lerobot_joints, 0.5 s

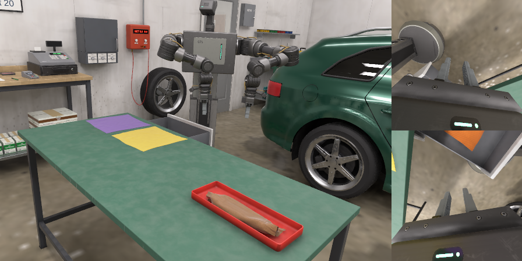R joints 88 4 -109 109 -70 -9 112, 406 -29 917, 0 5 -100, -99 15 0, 29. L joints 87 35 -108 114 -70 -9 69, 447 225 916, -1 -5 -100, 99 -15 0, 29. Torso joints 814. Base. Camera 2215 -174 1389, -95 5 -31, 4 100 5
{"right_j1.pos": 88.0, "right_j2.pos": 4.3, "right_j3.pos": -109.1, "right_j4.pos": 109.2, "right_j5.pos": -69.8, "right_j6.pos": -9.0, "right_j7.pos": 112.5, "right_grip.pos": 26, "left_j1.pos": 87.2, "left_j2.pos": 35.3, "left_j3.pos": -108.1, "left_j4.pos": 114.4, "left_j5.pos": -70.0, "left_j6.pos": -9.2, "left_j7.pos": 68.6, "left_grip.pos": 27, "t1.pos": 814.2, "forward.pos": 0.0, "left.pos": 0.0, "turn_left.pos": 0.0}

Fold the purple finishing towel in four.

{"right_j1.pos": 88.0, "right_j2.pos": 4.4, "right_j3.pos": -109.1, "right_j4.pos": 109.5, "right_j5.pos": -69.8, "right_j6.pos": -9.2, "right_j7.pos": 112.7, "right_grip.pos": 26, "left_j1.pos": 87.2, "left_j2.pos": 35.2, "left_j3.pos": -108.1, "left_j4.pos": 114.5, "left_j5.pos": -70.1, "left_j6.pos": -9.3, "left_j7.pos": 68.8, "left_grip.pos": 27, "t1.pos": 814.2, "forward.pos": 35.6, "left.pos": -5.7, "turn_left.pos": -18.6}
